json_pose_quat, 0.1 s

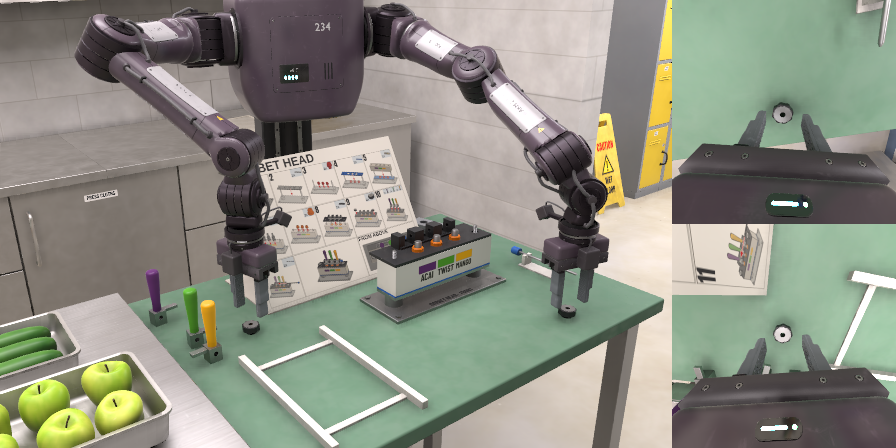R 468 -231 58, 0 0 -100, 87 50 0, 50. L 637 340 39, 0 0 -100, 0 100 0, 50. Base. Camera 1497 -428 604, -88 31 -36, 34 94 -2
{"right": {"position": [0.468, -0.231, 0.058], "rotation": [0.000, -0.502, -0.865, 0.000], "gripper": 0.050}, "left": {"position": [0.637, 0.340, 0.039], "rotation": [0.002, -0.001, -1.000, -0.001], "gripper": 0.050}, "base": [0.000, 0.000, 0.000]}

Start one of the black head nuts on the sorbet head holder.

{"right": {"position": [0.468, -0.232, 0.057]}, "left": {"position": [0.636, 0.339, 0.021], "rotation": [0.001, -0.002, -1.000, -0.001]}}
